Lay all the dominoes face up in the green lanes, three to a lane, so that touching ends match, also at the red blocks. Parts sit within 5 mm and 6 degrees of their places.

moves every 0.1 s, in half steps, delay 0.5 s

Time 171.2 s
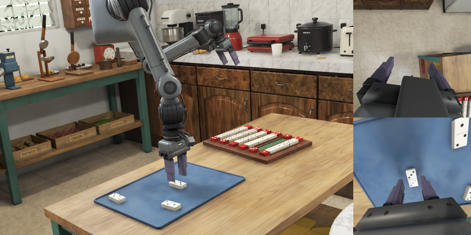C515 R483642595500600500431500427044e460502612 L560594842540591514549492413094e457583833

R500524500
R500526502
R500518500500500500460
R500510500500500500460
R500504500500500500460
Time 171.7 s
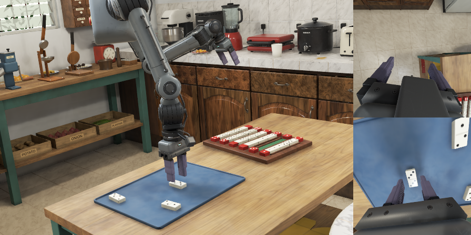C515 R483643595500600500431500427044e460502612 L560594842540591514549492413094e457583833

R500502500500500500463
hold
hold
hold
hold
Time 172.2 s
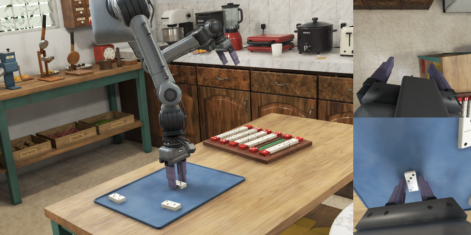C515 R483648595500600500431500427030e461507612 L560594842540591514549492413094e457583833

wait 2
R500482500
R502464500500498500500
R511460506500494500500
R523466517500488500500
R537472530502482498500
R551478539502476498500
R559480549502470500500
R566480555502466500500
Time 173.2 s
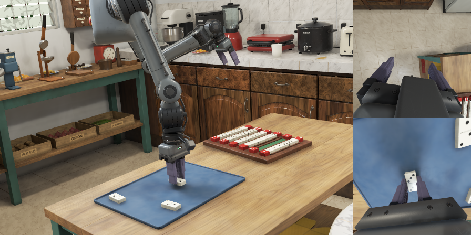C515 R483644595500600500432500427026e460504612 L560594842540591514549492413094e457583833

R569480553502464498500
R569482553502464498500
R568488555502466498500
R568494555502466500500
R569498553502466500500
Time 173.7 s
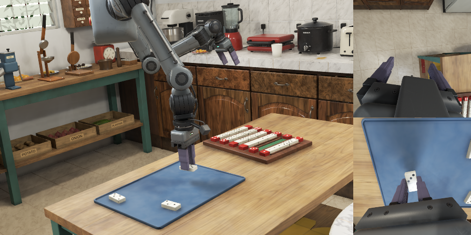C515 R496636606501600501450501413026e461500612 L560594842540591514549492413094e457583833

R569500553502466500500
R568500555504464501500
R568500555504464501500e541554519
R569500553502466500500e544550524
R571500554502466498500e547556530
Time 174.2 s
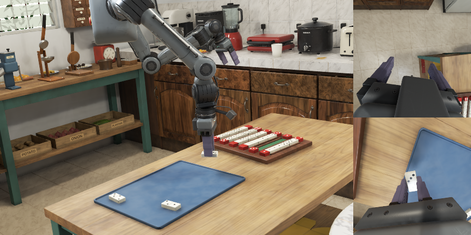C515 R513633619501600503479503402026e463507613 L560594842540591514549492413094e457583833

R567508553502466500500e551556537
R568512555502466500500e560550543
R570514555502466500500
R567516553502466500500
R562516548502468500500
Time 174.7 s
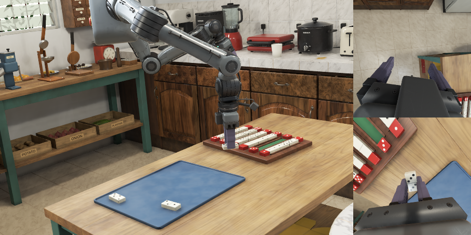C515 R533632634499600506513506401026e473523617 L560594842540591514549492413094e457583833

R555514542500472500500
R542512533500478500500
R528508522500484500500
R516506512500492500500
R507504506
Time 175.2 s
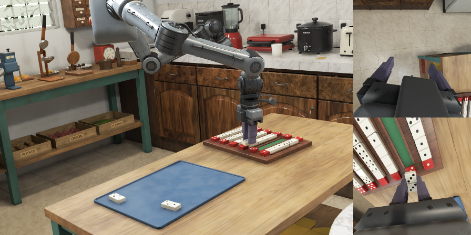C515 R552636649496600508545509411026e490536630 L560594842540591514549492413094e457583833

R504502503500500500500
hold
R500500500
hold
hold
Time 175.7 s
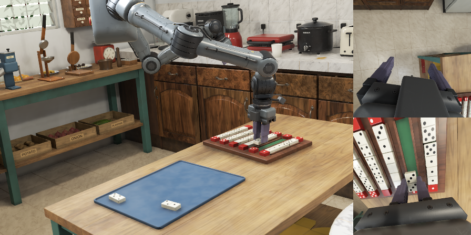C515 R562639658494600508560510421026e501540641 L560594842540591514549492413094e457583833

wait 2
R498512498502498502500
R498524498504498503500
R498524500
R499516496
R501508494
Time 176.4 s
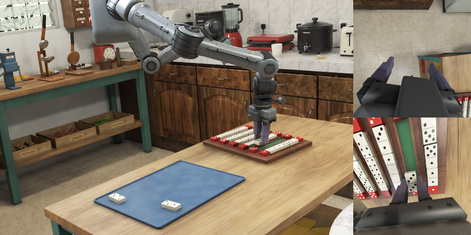C515 R562639658494600508560510421026e501540641 L560594842540591514549492413094e457583833

R501504494498500498500
R499504496489500492500
R498506500484500488500
R498504500489500492500
hold
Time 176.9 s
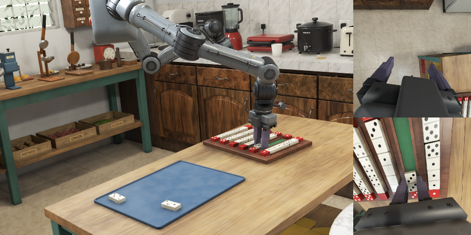C515 R562644657493599509561512422026e502542644 L560594842540591514549492413094e457583833

hold
R498502500500500500510
R498502500500500500508
hold
hold
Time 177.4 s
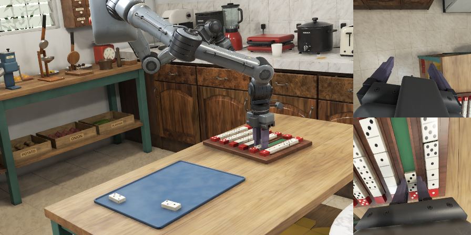C515 R562644657499600501561501421026e499542640 L560594842540591514549492413094e457583833

R500496500500500500508
R502480500
R498464500
R488462491500506500500
R471468482500510500500
R449482469500516500500
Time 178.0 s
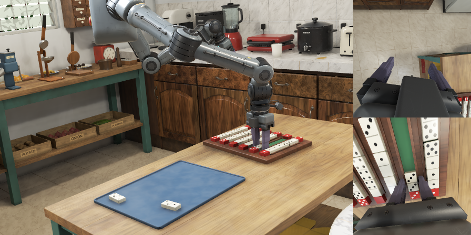C515 R562645657499600501561501421036e499542640 L560594842540591514549492413094e457583833

R433496457500524500500
R418502450500528500500
R411500447500530500500
R407500444500530500500
R409500444502532500500
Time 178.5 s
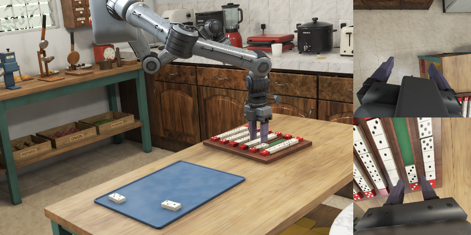C515 R559637655500600501558501419044e495538635 L560594842540591514549492413094e457583833

R409500444502532500500
R410500442500530500500
R408500442500530500500
R407500444500532500500
R409500444500532500500
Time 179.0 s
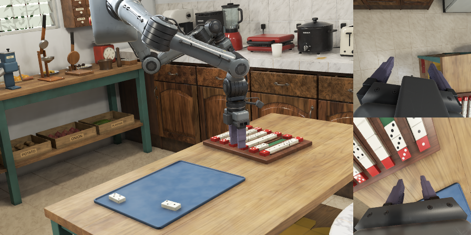C515 R536636641500600500535500406044e477528620 L560594842540591514549492413094e457583833

R409500444500530500500
R410500442500530500500
R409500444500532500500
R407500444500532500500
R407500444500530500500
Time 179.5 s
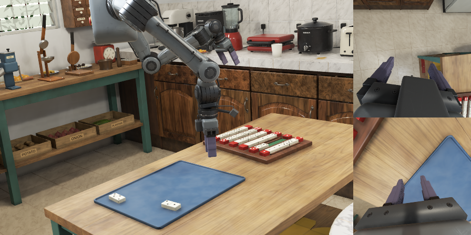C515 R511636625500600500505500400044e464509613 L560594842540591514549492413094e457583833

R410500442500530500500
R410500442500532500500
R409502444500532500500
R409506444500532500500
R407512444500530500500
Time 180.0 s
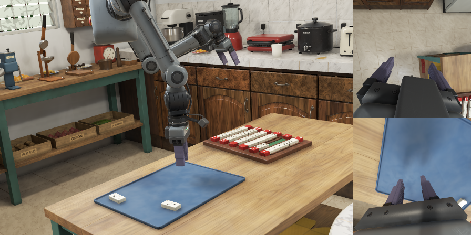C515 R483636608500600500472500404044e459494612 L560594842540591514549492413094e457583833

R409518444500530500500
R418520450500528500500
R427518456498524500500
R444516466498518500500
R462512476500514500500
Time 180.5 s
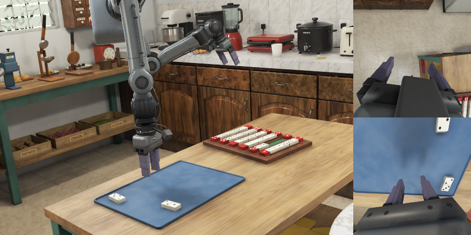C515 R460637594500600500447500415044e457493612 L560594842540591514549492413094e457583833

R479508485500508500500
R489504494498504500500
R495502497
R500502498500500500500
hold
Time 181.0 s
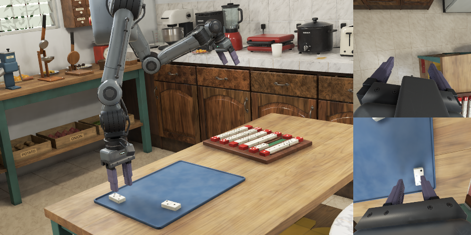C515 R439641581500600500428500431044e457504611 L560594842540591514549492413094e457583833

hold
R500500502
hold
hold
hold
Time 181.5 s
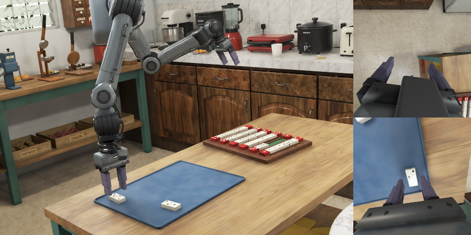C515 R436643579500600500425500434044e456507611 L560594842540591514549492413094e457583833

R500512498
R501524496500498502500
R500526500
R500518498500500500460
R500510500500500500460
R500504500500500500460
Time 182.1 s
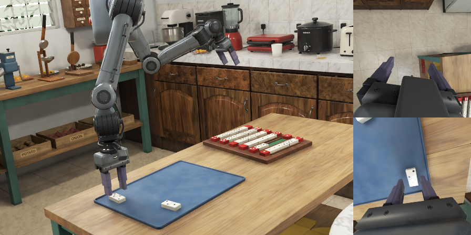C515 R436643579500600500425500434044e456507611 L560594842540591514549492413094e457583833

hold
R500500500500500500460
R500500500
hold
hold
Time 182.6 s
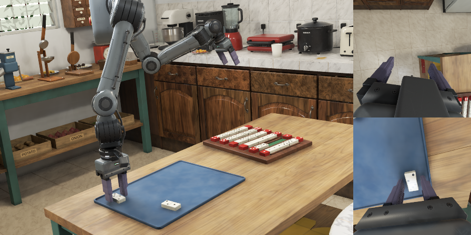C515 R436648578500600500425499433044e456512612 L560594842540591514549492413094e457583833

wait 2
R500480500
R502462502500498500500
R515460505500496500500
R529468518502490500500
R550474533502484498500e496450501
R567476543500480498500
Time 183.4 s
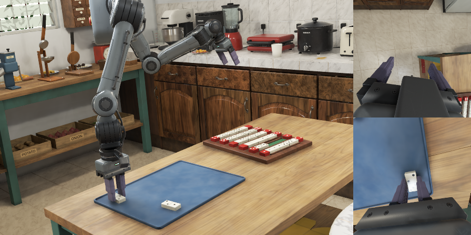C515 R436648578500600500425500433026e456512612 L560594842540591514549492413094e457583833

R581478552502474498500
R588480557502472498500
R592480558502472498500
R592482558502472500500
R592488558502470500500
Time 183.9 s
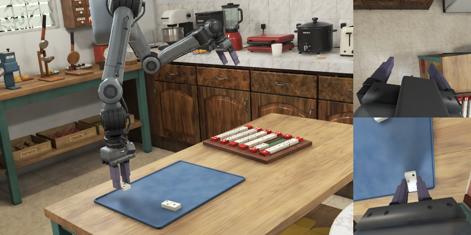C515 R442639582500600500431500428026e456500611 L560594842540591514549492413094e457583833

R592494560502470498500
R592498560502472498500
R592500558502472498500
R592500558502472500500
R592500558502472500500
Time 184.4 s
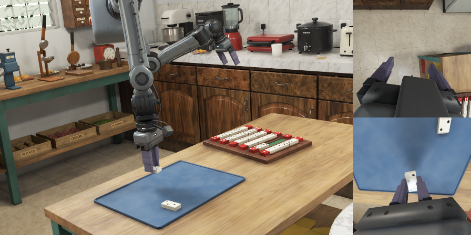C515 R466633598501600502452502413026e457489613 L560594842540591514549492413094e457583833

R592500558502472500500
R590500558502472500500
R590502558502470500500
R592502558502470498500
R592500560502472498500
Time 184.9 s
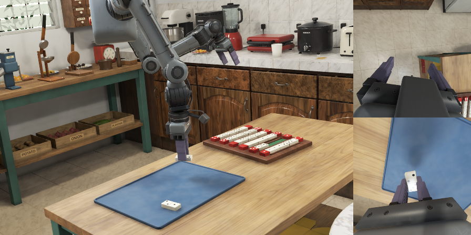C515 R492632614501600504478504403026e459494612 L560594842540591514549492413094e457583833

R592500560502472500500
R592500558502472500500e558580535
R592500558502472500500e569568543
R592502558502472500500
R590506558502470502500
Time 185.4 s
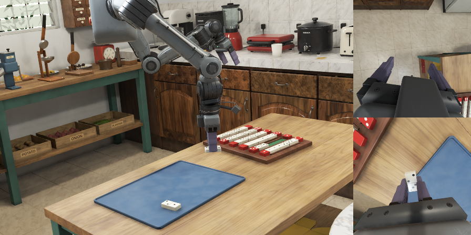C515 R518633631500600506506506400026e465512613 L560594842540591514549492413094e457583833

R592512558500470500500
R590516558500472500500
R583518554502476500500
R572516546502478500500
R556514534500482500500
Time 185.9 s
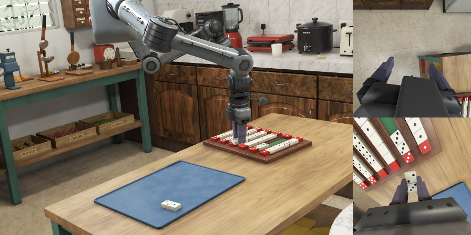C515 R543633647497600509533509406026e482532624 L560594842540591514549492413094e457583833

R540512523500488500500
R522508513500494500500
R509504504
R504502499
R502502500500498500500
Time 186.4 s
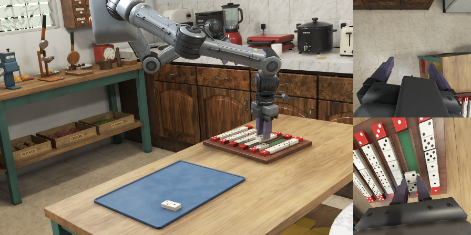C515 R568637663493599509557512419026e508541650 L560594842540591514549492413094e457583833

hold
hold
hold
hold
hold
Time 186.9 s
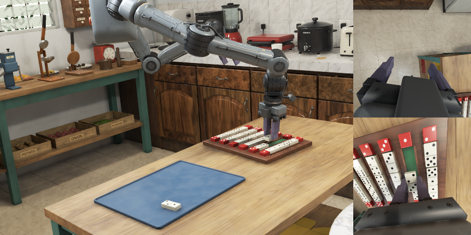C515 R573638666493599509561511421026e511541655 L560594842540591514549492413094e457583833

R498514500500502500500
R498524498500502498500
R496524499
R499516496
R501508494
R503504495498500500500
R501504496489500494500
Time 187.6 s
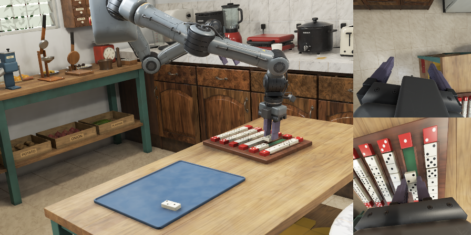C515 R573640666493599509561511421026e512541656 L560594842540591514549492413094e457583833

R498506500482500486500
R496504499488502489500
hold
hold
hold
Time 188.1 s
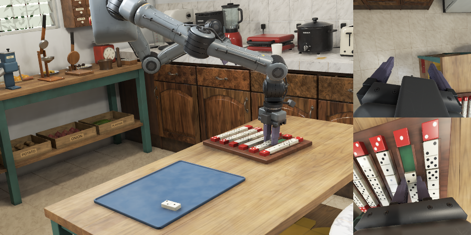C515 R573644665494599509561511421026e512543658 L560594842540591514549492413094e457583833

R498502500500500500510
R498502500500500500508
hold
hold
R500496500500500500508
R502480500
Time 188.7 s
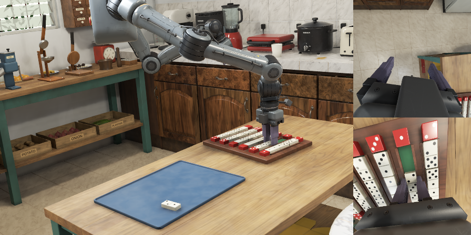C515 R573644665500600500561500421026e507544652 L560594842540591514549492413094e457583833

R500464498
R490460488502504500500
R477468475502510500500
R460482457502516498500
R450494445503520496500
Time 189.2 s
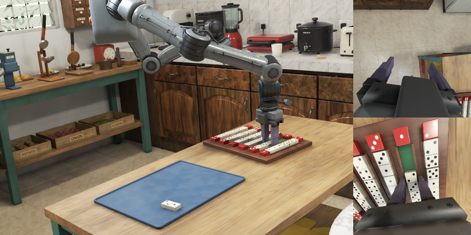C515 R572644665500600500561500421034e507544651 L560594842540591514549492413094e457583833

R439500432501524496500
R434500427503526496500
R432500423503528496500
R430500422501528496500
R430500424501528496500
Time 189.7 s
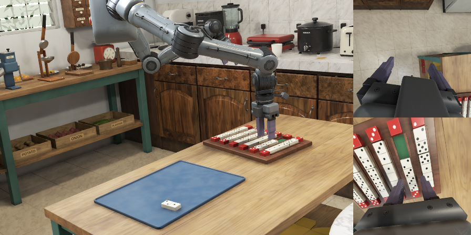C515 R566636658502600501553500415044e501540641 L560594842540591514549492413094e457583833

R432500425503528496500
R434500423503526496500
R432500423501526496500
R430500422501528496500
R430500422501528494500
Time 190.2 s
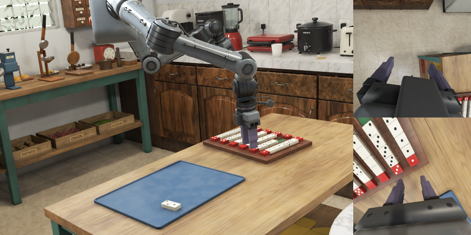C515 R547636637506600501530500405044e482533624 L560594842540591514549492413094e457583833

R432500423499528494500
R432500425499528496500
R432500425499528496500
R430498422499528496500
R430500422499528496500
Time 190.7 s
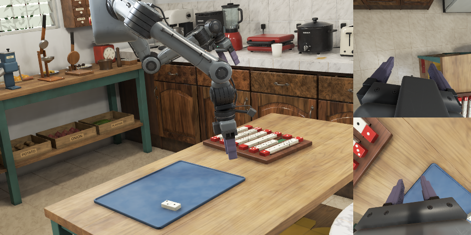C515 R528636615510600500503500400044e468517614 L560594842540591514549492413094e457583833

R432500423499526496500
R432502425499526496500
R430506422499528496500
R430512422499528496500
R434516425497528495500
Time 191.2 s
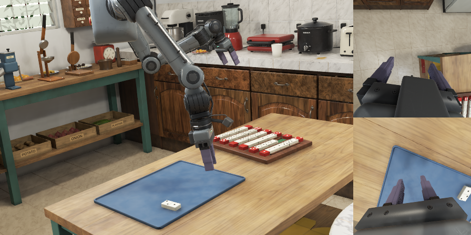C515 R509636594514599496476500403044e462503612 L560594842540591514549492413094e457583833

R439518432496526497500
R445518440498522498500
R457514452498516498500
R470510467498512500500
R483508482498508500500
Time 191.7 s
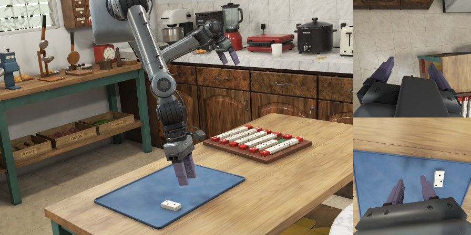C515 R490638572516598491451500413044e460502612 L560594842540591514549492413094e457583833

R494504491
hold
R498502500
hold
hold
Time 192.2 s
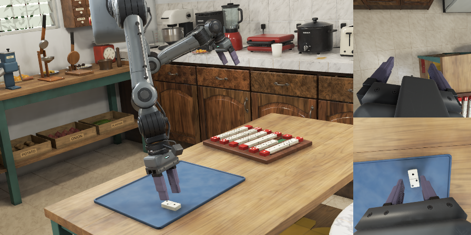C515 R478641559516598487437500422044e459510612 L560594842540591514549492413094e457583833

hold
R502512500
R504524501500498500500
R504526503
R502520500500500500460
R500510498500500500460
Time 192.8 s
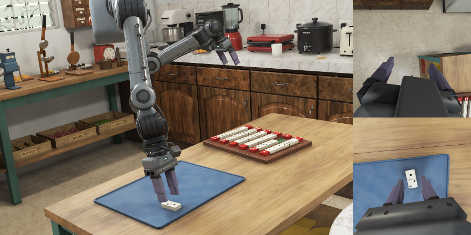C515 R477642558516598487437500422044e459511612 L560594842540591514549492413094e457583833

R500504500500500500460
hold
hold
R500500500500500500471
hold
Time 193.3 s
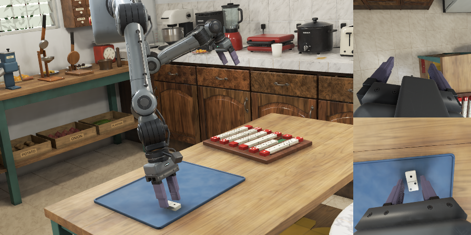C515 R478647558516598487437500422044e459517612 L560594842540591514549492413094e457583833

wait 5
R500482500
R504462503
R512458511500496500500
R523468525500490500500
R538476543502486498500
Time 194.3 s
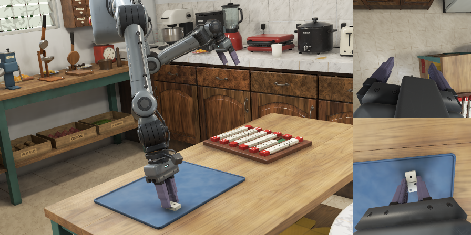C515 R478647558516598487437500422026e459517612 L560594842540591514549492413094e457583833

R552478556502482498500
R561478568502478500500
R568480575502474500500
R572480578502474498500
R570482578502474498500
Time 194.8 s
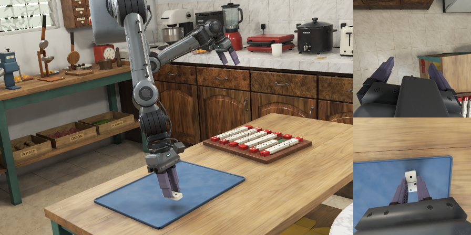C515 R480640561517598487440500420026e459507612 L560594842540591514549492413094e457583833

R572486576502474498500
R572492576502476500500
R570498578502476500500
R570500578504474499500
R570500578504474499500
